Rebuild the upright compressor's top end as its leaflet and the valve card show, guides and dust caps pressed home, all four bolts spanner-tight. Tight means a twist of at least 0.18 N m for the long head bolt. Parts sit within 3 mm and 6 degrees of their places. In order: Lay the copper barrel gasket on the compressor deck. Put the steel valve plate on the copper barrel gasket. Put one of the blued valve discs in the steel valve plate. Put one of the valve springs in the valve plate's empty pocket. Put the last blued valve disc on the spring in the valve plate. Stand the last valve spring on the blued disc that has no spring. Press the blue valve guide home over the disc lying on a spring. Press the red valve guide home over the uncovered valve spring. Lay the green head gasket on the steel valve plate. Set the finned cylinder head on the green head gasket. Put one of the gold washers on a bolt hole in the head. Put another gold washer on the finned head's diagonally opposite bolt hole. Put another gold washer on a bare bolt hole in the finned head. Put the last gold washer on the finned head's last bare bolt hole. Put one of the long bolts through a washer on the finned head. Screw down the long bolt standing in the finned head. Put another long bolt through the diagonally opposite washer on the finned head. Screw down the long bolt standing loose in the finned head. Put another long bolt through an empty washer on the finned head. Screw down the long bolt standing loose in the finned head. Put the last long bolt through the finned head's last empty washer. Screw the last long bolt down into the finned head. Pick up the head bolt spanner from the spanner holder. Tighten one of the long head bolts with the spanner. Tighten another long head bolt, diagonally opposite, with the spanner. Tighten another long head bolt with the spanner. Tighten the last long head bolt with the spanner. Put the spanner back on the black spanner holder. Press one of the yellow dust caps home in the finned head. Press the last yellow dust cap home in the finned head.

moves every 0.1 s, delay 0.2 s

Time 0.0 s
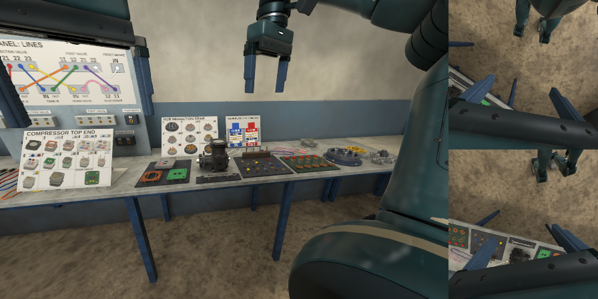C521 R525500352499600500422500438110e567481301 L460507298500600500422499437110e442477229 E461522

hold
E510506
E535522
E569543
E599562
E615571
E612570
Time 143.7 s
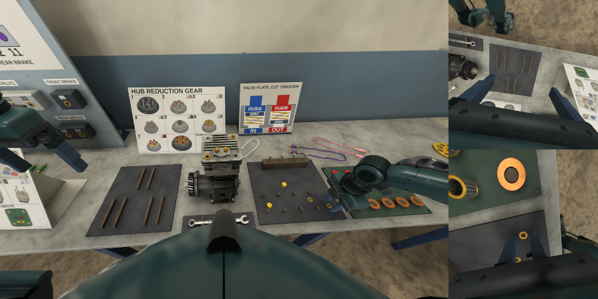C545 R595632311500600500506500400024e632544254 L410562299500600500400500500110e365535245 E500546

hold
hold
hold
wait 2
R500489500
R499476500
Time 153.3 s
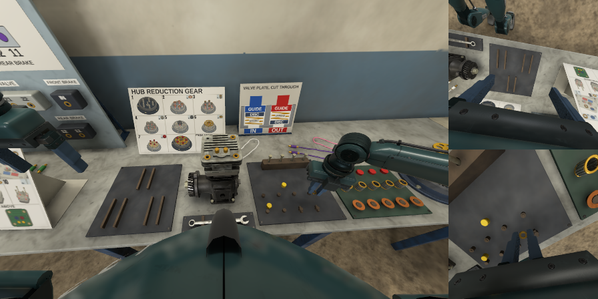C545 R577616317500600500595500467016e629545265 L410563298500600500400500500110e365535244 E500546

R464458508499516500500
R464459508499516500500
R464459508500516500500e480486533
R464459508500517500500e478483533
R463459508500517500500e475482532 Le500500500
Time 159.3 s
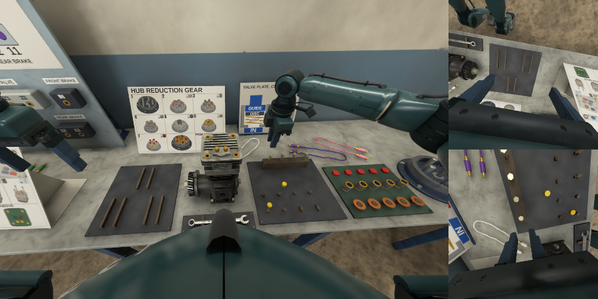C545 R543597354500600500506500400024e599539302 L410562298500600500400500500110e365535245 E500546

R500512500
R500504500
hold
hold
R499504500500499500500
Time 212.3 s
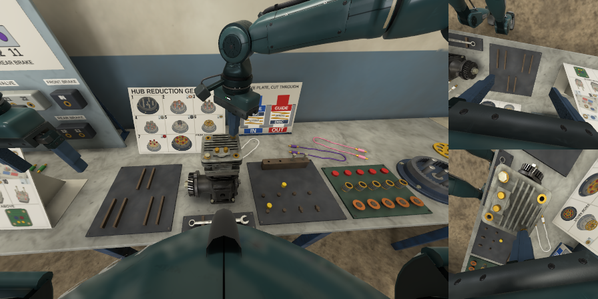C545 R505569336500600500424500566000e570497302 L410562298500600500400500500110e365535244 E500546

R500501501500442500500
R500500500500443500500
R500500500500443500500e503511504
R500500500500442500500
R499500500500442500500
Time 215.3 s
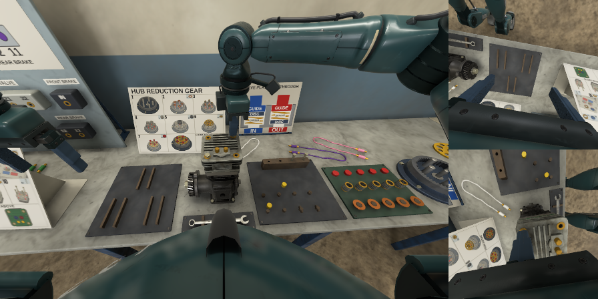C545 R505569337500600501491501400000e575510308 L410562299500600500400500500110e365535245 E500546

R501506498499559500500e497491497
R501506498499558500500e497491497
R500506498498558500500e496491497
R500506497498559500500e495491497
R500506497499559500500e495490496
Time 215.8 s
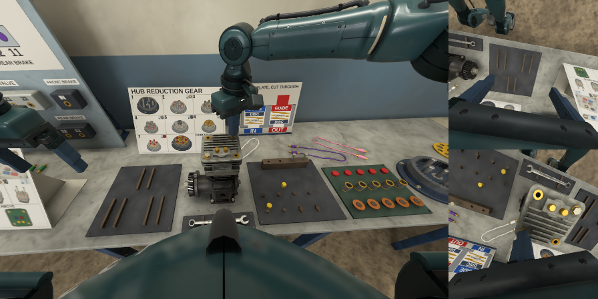C545 R505569337500600501414500449000e574506306 L410563298500600500400500500110e365535245 E500546

R500506497499559499500e494490496
R499506498499559500500e493489496
R499506498499559500500e493488495
R499506498499558500500e492488495
R499506498499558500500e491488494
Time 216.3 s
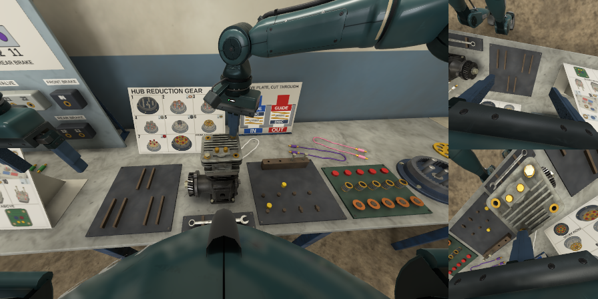C545 R505570337500600501413500549000e571500303 L410562299500600500400500500110e365535245 E500546

R499506498499559500500e491488494
R499506499500555500500e490489494
R499506499500536500500
hold
R499506499499503500500
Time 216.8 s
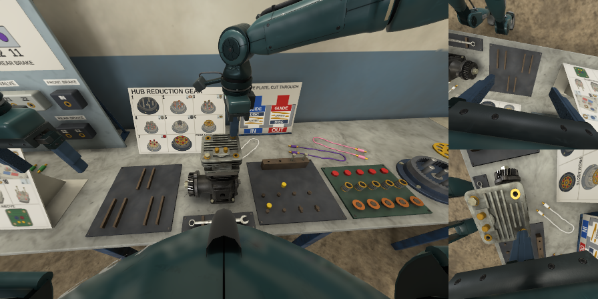C545 R505570337500600501504499600000e567492299 L410562299500600500400500500110e365535245 E500546

hold
R499505499
R499501499
R499498499499497500500
R499497499500478500500
R500498500500456500500e507510506
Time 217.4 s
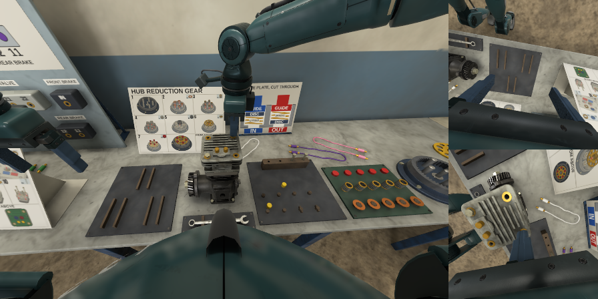C545 R505569336500600500507500600000e567492299 L410562298500600500400500500110e365535244 E500546

R500500501500445500500
R500500501500443501500e508513507
R500500500500443500500
R500500500500442500500
R500501500500442500500e505513506
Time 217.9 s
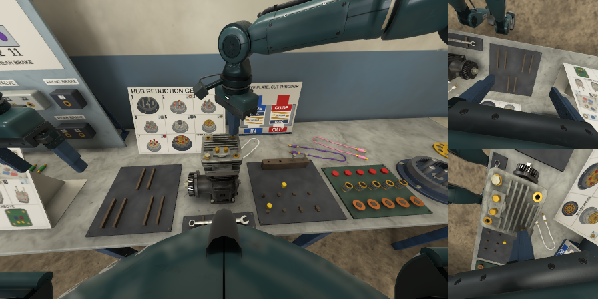C545 R505569336500600500425500566000e571498303 L410562298500600500400500500110e365535245 E500546

R500500500500443500500
R500500500500443500500
R500500500500442500500e504512505
R500501500500442500500
R499500500500442500500e502510504
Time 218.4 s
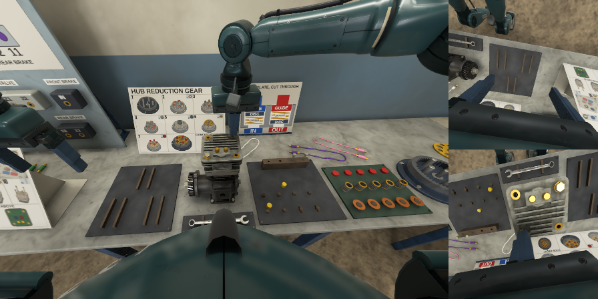C545 R505569336500600500405500468000e573505306 L410562298500600500400500500110e365535245 E500546

R500500500500443500500
R500500500500443500500e502509503
R501501500500442500500
R500500500500442500500
R500500500500443500500e500508503
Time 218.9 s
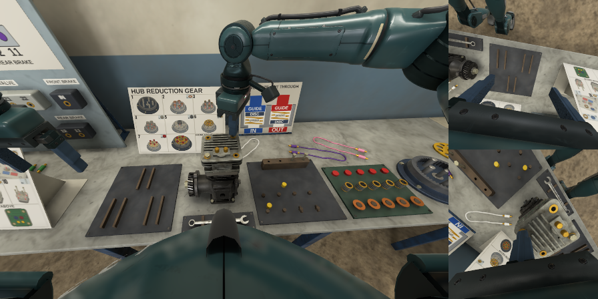C545 R505569336500600500481500402000e575511308 L410562298500600500400500500110e365535245 E500546

R500500500500443500500
R500500500500442500500
R500501500500442500500e501507502
R500501500501442500500
R499500500501443500500
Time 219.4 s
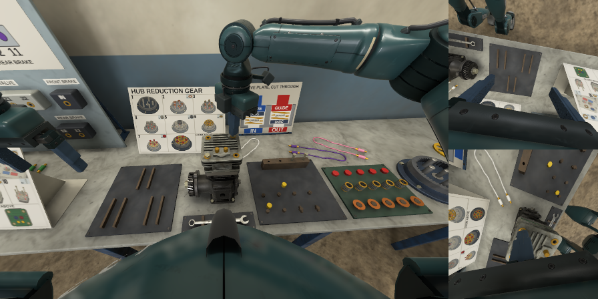C545 R505569336500600500575500434000e575516309 L410562298500600500400500500110e365535245 E500546

R499500500500443500500e500507502
R500500500500442500500
R500500500500442500500
R500501500500446500500e501506501
R500504500500466500500
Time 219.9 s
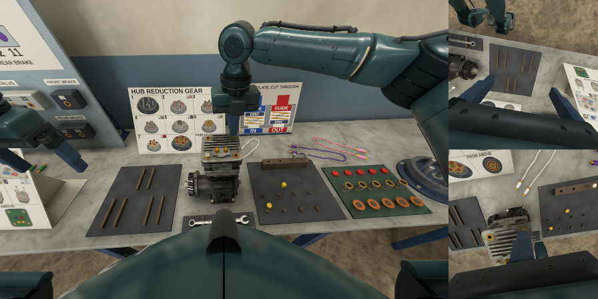C545 R505569336500600500595500533000e575520310 L410563298500600500400500500110e365535244 E500546

R500507500500491500500
R500506500500521500500
R500505500500545500500
R500505500499556500500e499494499
R501505500499559500500e500492498
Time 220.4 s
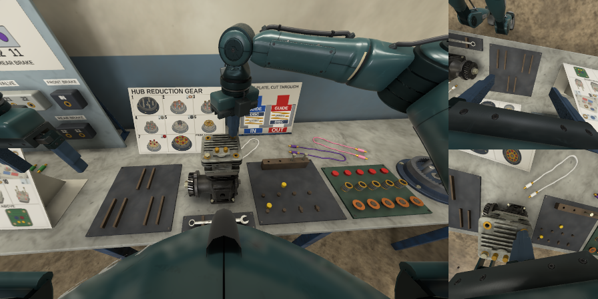C545 R505570337500600501595500532000e576521311 L410562299500600500400500500110e365535245 E500546

R501505500499559500500e501494498
R501505499499559499500e499495499
R501505499499559499500e498494499
R501505499500559499500e500494498
R501505498500558500500e500494498
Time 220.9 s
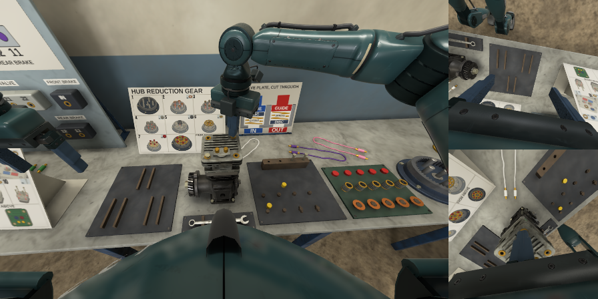C545 R505570337500600500575501434000e575516309 L410563298500600500400500500110e365535244 E500546

R501505498499558500500e499493498
R501505498498559500500e499493498
R501505498498559499500e498493498
R500505497499559500500e498492498
R500505497499559500500e498492498
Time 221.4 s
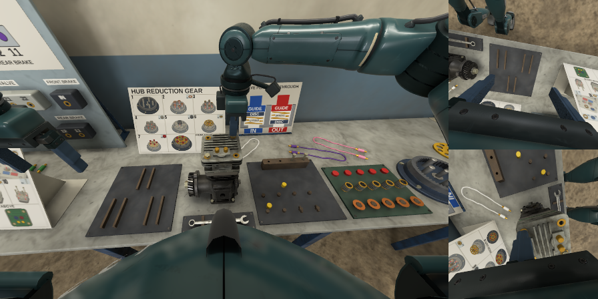C545 R505570337499600501491501400000e575513308 L410562298500600500400500500110e365535245 E500546

R500505497499558500500e496492498
R499505497499558500500e496491497
R499505497499559500500e496491497
R499505498499559500500e496491497
R499505498499559500500e495491497
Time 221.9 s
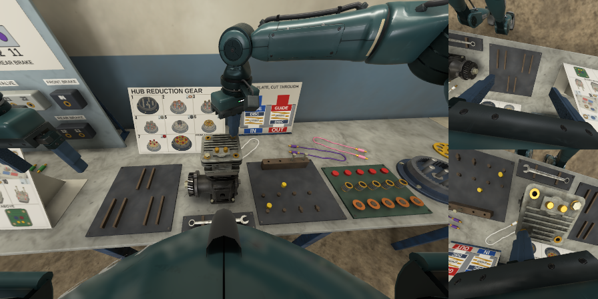C545 R505570337500600501405501468000e573506306 L410562298500600500400500500110e365535245 E500546

R499505498499558500500e495490496
R498505498499558501500e495489496
R498505499499559501500e494488495
R498505499500559500500
R499505499500559500500
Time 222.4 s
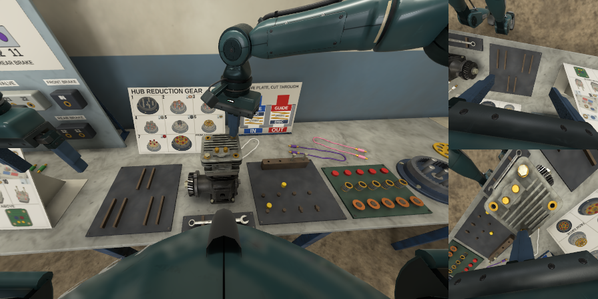C545 R505570337500600500425500566000e571500304 L410562299500600500400500500110e365535245 E500546

R499505499500559500500e492488494
R499505500499555500500e491488494
R499505500499535500500
R499505500500514500500
hold
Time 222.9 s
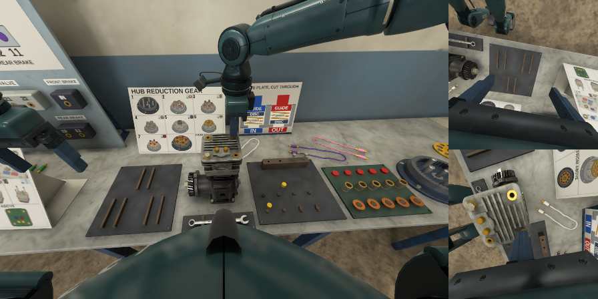C545 R505570337500600500507500600000e568494301 L410562299500600500400500500110e365535245 E500546

hold
R500501500
R500498500499497500500
R499497500500478500500
R500498500500456500500e507509505
R500500500500445500500
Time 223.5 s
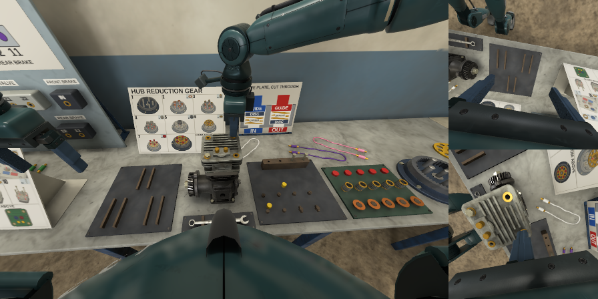C545 R505569336500600500504500600000e568495301 L410562298500600500400500500110e365535244 E500546

R500500501500443500500
R500500501500443500500e507513506
R500500500500442500500
R500500500500442500500e505512505
R500500500499443500500
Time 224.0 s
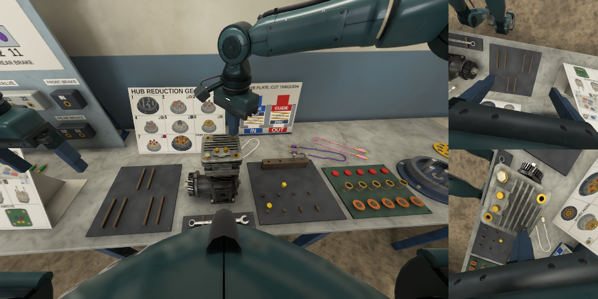C545 R505569336500600500418500558000e572502304 L410563298500600500400500500110e365535244 E500546

R500500500499443500500e503511504
R500501500500442500500
R500500500500442500500e503510504
R500500500500443500500
R500500500500443500500e502509503
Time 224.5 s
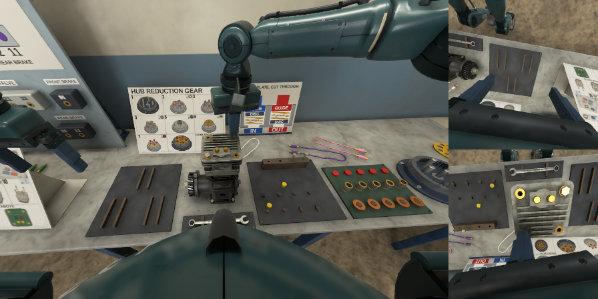C545 R505569336500600500409500458000e574508307 L410562298500600500400500500110e365535245 E500546

R500501500500442500500
R500500500500442500500e501509503
R500500500500443500500
R500500500500443500500e500508503
R500501500500442500500
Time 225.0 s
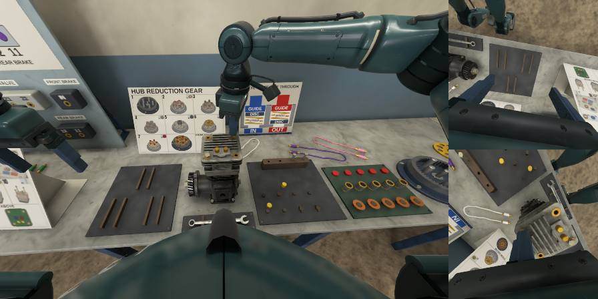C545 R505569336500600500481500402000e575512308 L410562298500600500400500500110e365535244 E500546

R499500500500442500500e500507502
R500500500500443500500
R500500500500443500500
R500501500500442500500e500507502
R500500500500442500500
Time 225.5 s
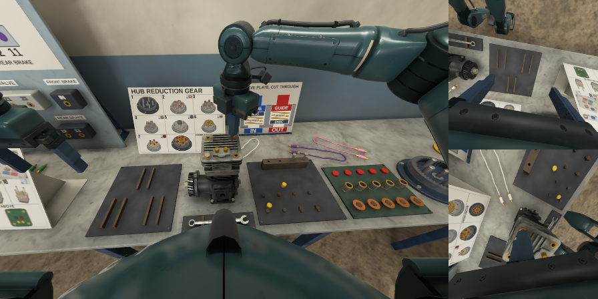C545 R505569336500600500582500442000e575518310 L410562298500600500400500500110e365535245 E500546

R500500500500443500500
R500500500500443500500e501506501
R500501500500446500500
R500504500500465500500
R500507500500491500500
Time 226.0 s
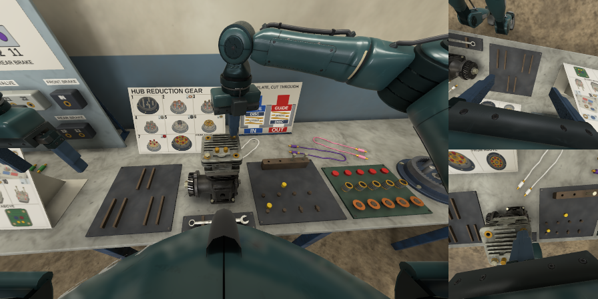C545 R505569336500600500591500541000e575521311 L410562298500600500400500500110e365535244 E500546

R500505500500521500500e502498499
R500505500500544500500e500495499
R500505500499556500500e500495499
R500505500499559500500e500496499
R500505499500559500500e500495499
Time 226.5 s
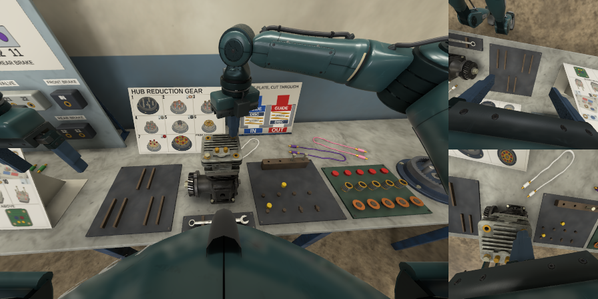C545 R505570337500600501597500523000e576520310 L410563299500600500400500500110e365535245 E500546

R500505499500558499500e499495499
R500505499499558500500e499495499
R500505499499559500500e500494498
R500505499499559500500e500494498
R500505499499558500500e500494498
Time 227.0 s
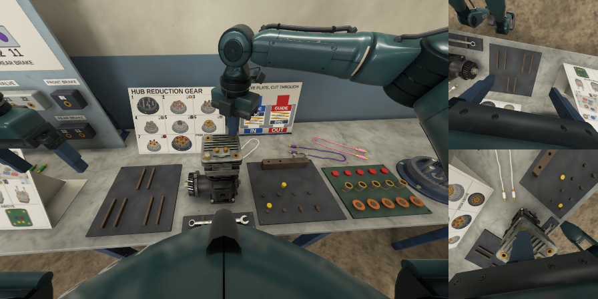C545 R505570337500600501569501427000e575517309 L410563298500600500400500500110e365535244 E500546

R500505498499558500500e499493498
R500505498499559500500e499493498
R500505498499559499500e498493498
R500505498499558500500e498493498
R500505498499558500500e498492498
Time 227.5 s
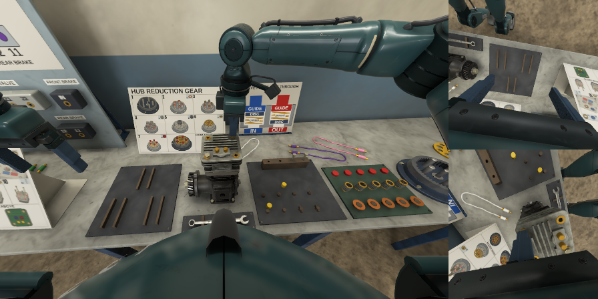C545 R505570337500600501471501404000e575512308 L410562298500600500400500500110e365535245 E500546

R500505498499558500500e498492498
R500505498499559500500e497493498
R499505498499559500500e497492497
R499505498499558500500e496490496
R499505498499558500500e496489496
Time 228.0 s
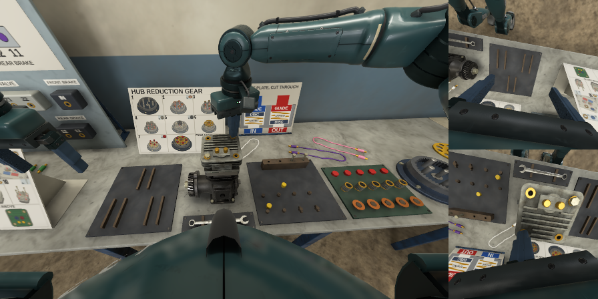C545 R505570337500600501403500477000e574507307 L410563298500600500400500500110e365535245 E500546

R499505498499558500500e496490496
R499505498499559500500e495489496
R499505499500559500500e495489495
R500505500500559500500e494489495
R501505500500558500500e494488495
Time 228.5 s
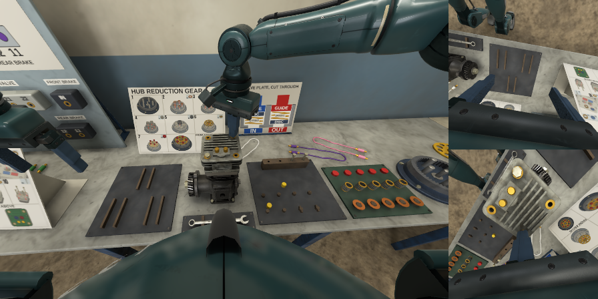C545 R505570337500600500430500572000e571501304 L410562299500600500400500500110e365535245 E500546

R501505500500555500500e493489495
R501505500499536500500e495493497
R500505500499515500500
hold
hold
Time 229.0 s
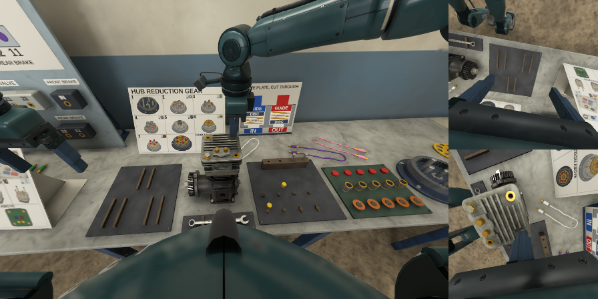C545 R505570337500600500505500600000e569496302 L410562299500600500400500500110e365535245 E500546

R500493500500500500500
R503482501500497500524
R514476505500485500500
R526480507500471500500
R533490509500463500500
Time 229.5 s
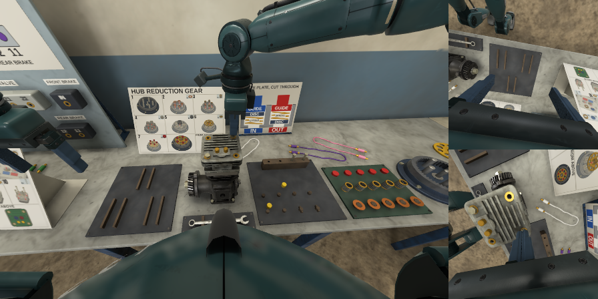C545 R506565337500600500501500600008e572495300 L410563298500600500400500500110e365535244 E500546

R534499510500460500500e527510497
R533504510500459500500
R532507509500459500500
R531511509500459500500
R530515509500459499500e520516498
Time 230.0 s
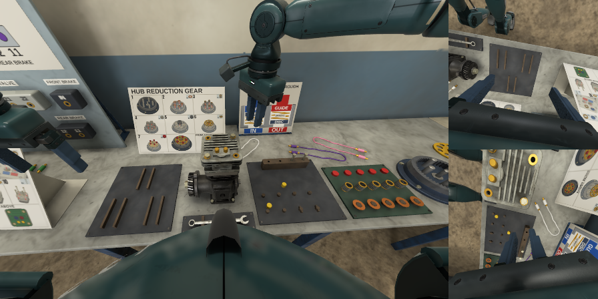C545 R523562342500600501438499578024e586501299 L410562298500600500400500500110e365535244 E500546

R528519508500459499500e518516498
R526522507500459500500e517517498
R526524507500459500500e517519498
R526525508500459500500e516519498
R526524508500459500500e515518497
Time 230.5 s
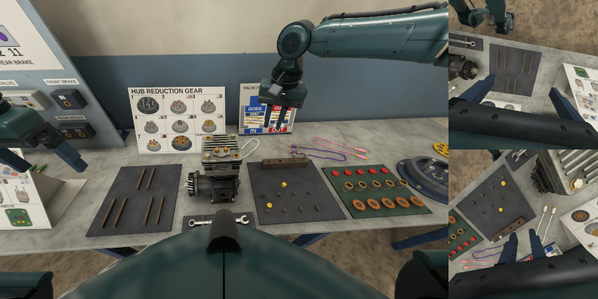C545 R538572346500600500401500515024e597510298 L410562298500600500400500500110e365535245 E500546

R526524507500459500500e513517497
R526524507500459500500e513517496
R525524507500459500500e512516496
R525524507500459500500e511517496
R526524508501459500500e510516496
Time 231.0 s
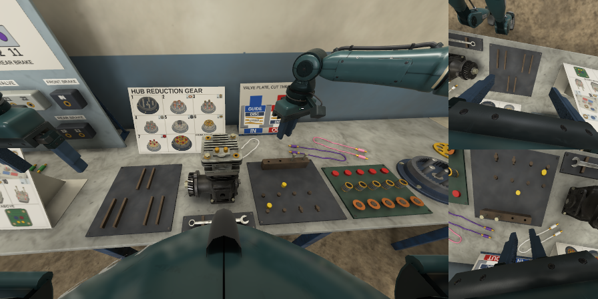C545 R552585350500600500417500444024e604520296 L410562298500600500400500500110e365535244 E500546

R526524508501459500500e509513495
R526525508500460500500
R525527507500461499500
R522527507501464500500
R515527504501476500500
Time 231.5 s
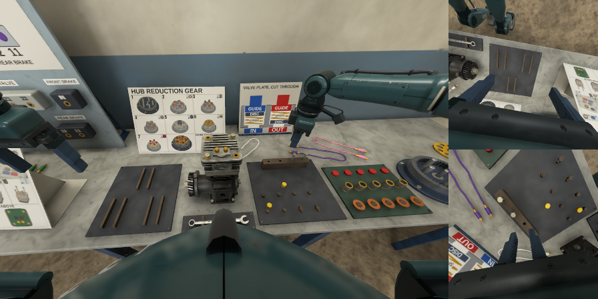C545 R566598354500600500476499403024e608528294 L410562298500600500400500500110e365535245 E500546

R507524502500489500500
R502514500
R500505500500499500500
hold
hold
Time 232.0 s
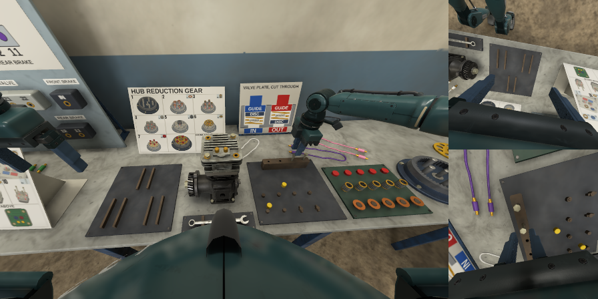C545 R571609356500600500506500400024e609533294 L410562298500600500400500500110e365535244 E500546

R500504500
R500508500500499500500
R500510500e498502502
R500509500e498501502
R500506500e499501501
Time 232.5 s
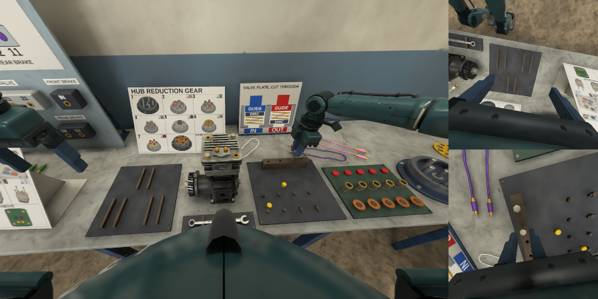C545 R571611356500600500507500400024e608534295 L410562298500600500400500500110e365535245 E500546

hold
hold
hold
R500499500500500500476
hold
R500500500
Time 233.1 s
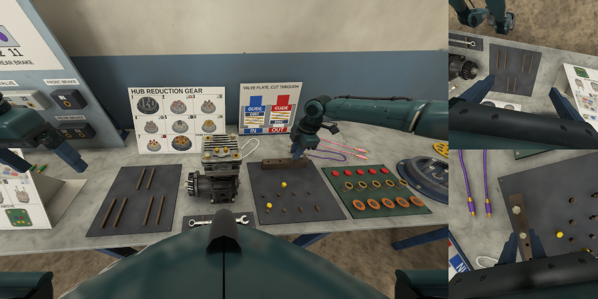C545 R571613356500600500507500400023e608534295 L410563298500600500400500500110e365535244 E500546

hold
hold
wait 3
R500488500
R500474500
R498461499501498500500
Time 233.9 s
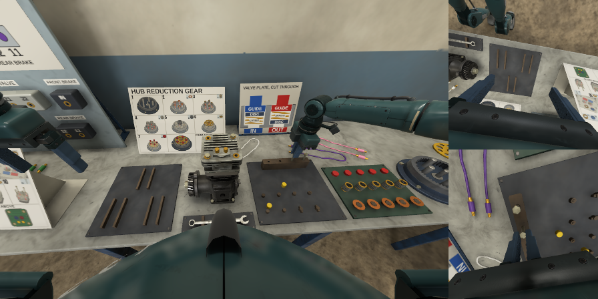C545 R571613356500600500507500400012e608534295 L410563298500600500400500500110e365535244 E500546

R494456497500493500500e502479495
R486453492500485500500
R478454488500476499500
R472456484500468499500
R468458481499463500500
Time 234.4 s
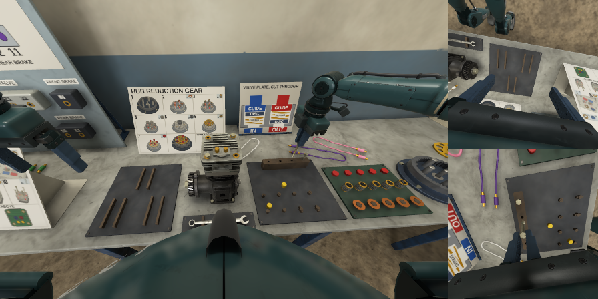C545 R567591353500600501522501403012e610524292 L410562298500600500400500500110e365535245 E500546

R465459480499461500500e492481502
R465459480499461500500
R465459480499461500500
R465459480500461500500
R465460480500461500500e483482506
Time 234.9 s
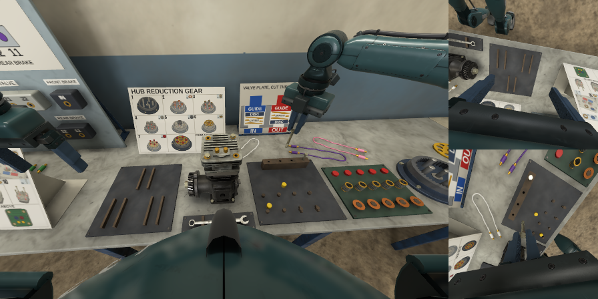C545 R550569343501600500579500439012e605515294 L410563298500600500400500500110e365535244 E500546

R465461480499460500500e481481506
R462466479499460500500e478483508
R459473477500460501500e476487510
R455482474500460501500e472490512
R454491473499460500500e470494513
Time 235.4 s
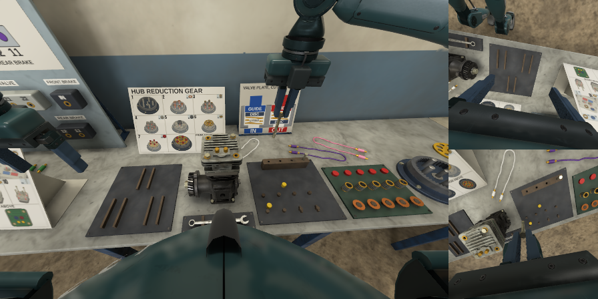C545 R530549332501600500600499507012e594506297 L410563298500600500400500500110e365535244 E500546

R454499473499462500500e468497514
R458505476500467500500e470500513
R473512484500479501500e483504509
R488517493500491501500
R498513499
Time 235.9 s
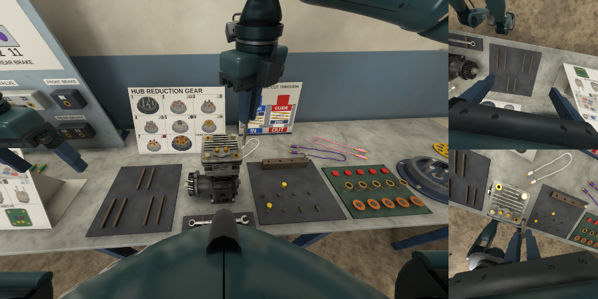C545 R508547318501600500574499567012e580505304 L410562298500600500400500500110e365535245 E500546

R500505500500500500500
R500500501500500500500
hold
hold
R502502500
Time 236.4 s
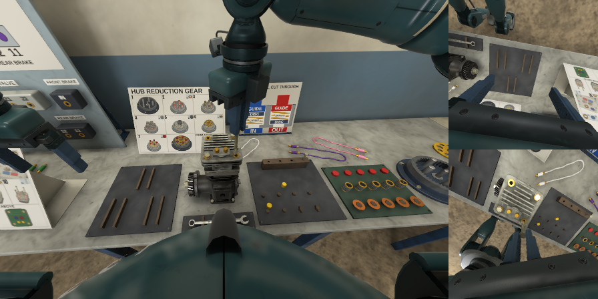C545 R506551318500600500571500570012e580507305 L410563298500600500400500500110e365535245 E500546

R502504500
R501506500
R500506500
R500504500
hold
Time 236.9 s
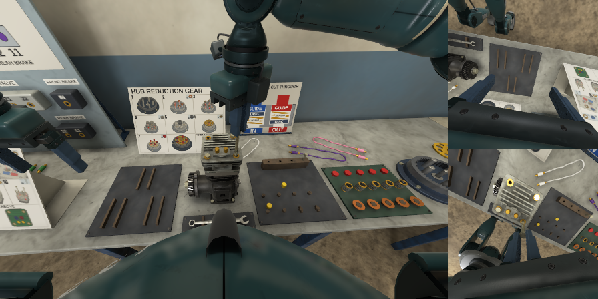C545 R507553318500600500571500570012e580508305 L410563298500600500400500500110e365535244 E500546

hold
R500511500
R499522500
R499531500e501512504
R499533500e501512504
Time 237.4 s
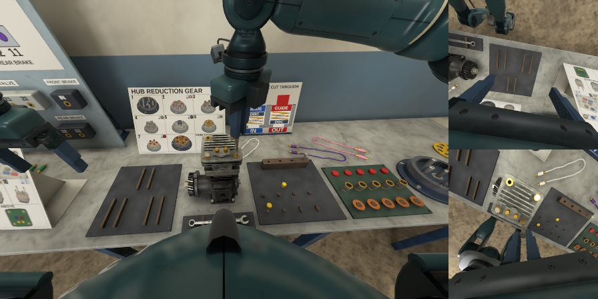C545 R507557318500600500571500570012e580510306 L410563298500600500400500500110e365535245 E500546

R500527501
R500518500
R500508500
hold
hold
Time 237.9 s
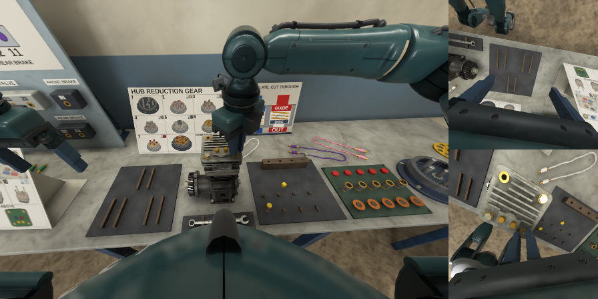C545 R506570318500600500571500570012e581515307 L410562298500600500400500500110e365535245 E500546

R499501500500500500510
R499501500500500500507
hold
hold
R500497500
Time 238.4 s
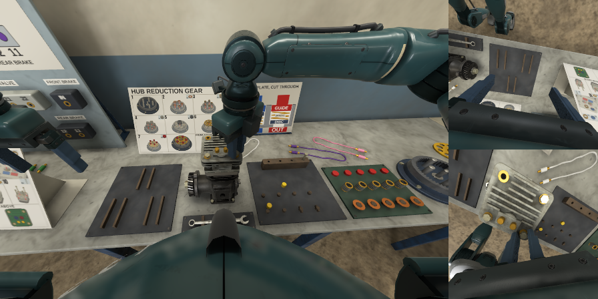C545 R506570318500600500571499570019e581515307 L410562298500600500400500500110e365535244 E500546

R500494500
R500493501500490500500
R500496501500473500500
R500501500500470500481e501504501
R500506500500483500500
